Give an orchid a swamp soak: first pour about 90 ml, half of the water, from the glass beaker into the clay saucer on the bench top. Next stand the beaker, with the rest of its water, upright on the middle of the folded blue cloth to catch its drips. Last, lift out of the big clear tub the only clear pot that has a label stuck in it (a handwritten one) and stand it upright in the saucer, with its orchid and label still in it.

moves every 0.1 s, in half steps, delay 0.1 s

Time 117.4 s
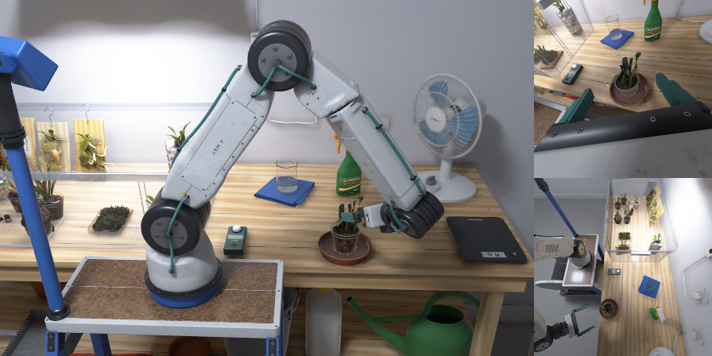C527 R557671535469547583594500535110

hold
hold
hold
hold
hold
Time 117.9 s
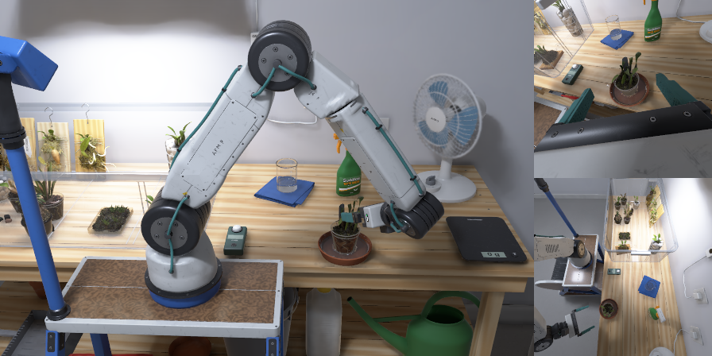C527 R557672535469547583594500535110

hold
hold
hold
hold
hold
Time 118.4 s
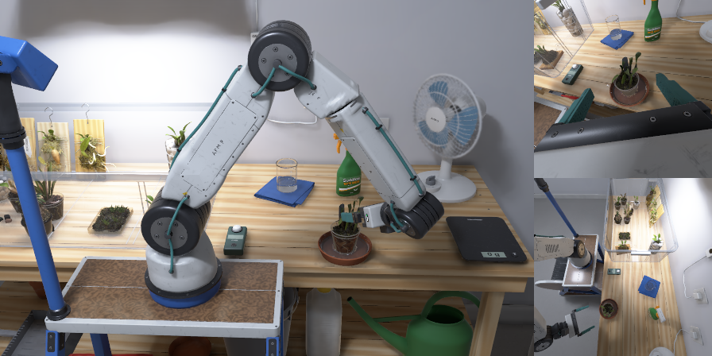C527 R557672535469547583594500535110

hold
hold
hold
hold
hold
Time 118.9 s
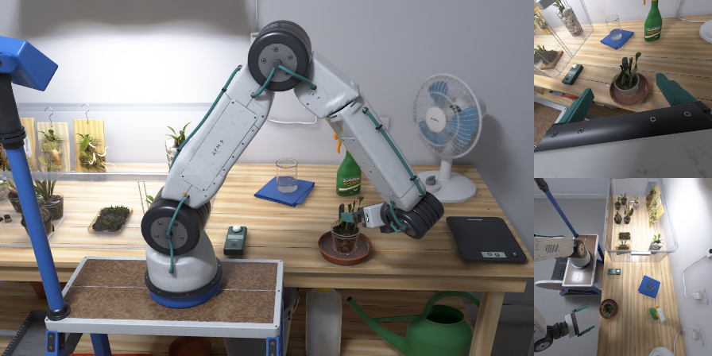C527 R557672535469547583594500535110

done
